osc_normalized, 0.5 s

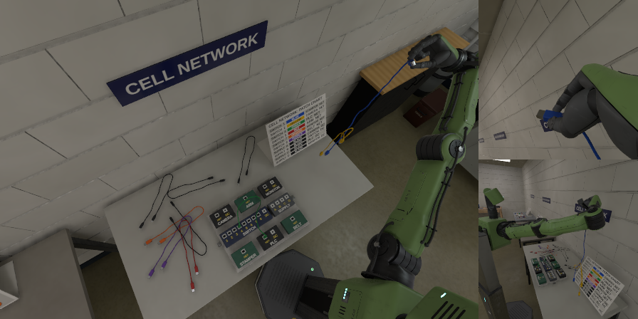R 252 -640 1663, 56 81 -17, 73 -38 56, 2, tips 17 34 124, 17 58 125, 6 45 63, -10 43 56. Base. Camera 459 58 2116, 18 -38 -91, -89 -46 2

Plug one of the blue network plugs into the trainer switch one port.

[0.000, 0.000, 0.000, 0.000, 0.000, 0.000, 0.99, 0.000, 0.000, 0.000, 0.000, 0.000, 0.000, 0.000, 0.000, 0.000, 0.000, 0.000, 0.000, 0.000, 0.000, 0.000]
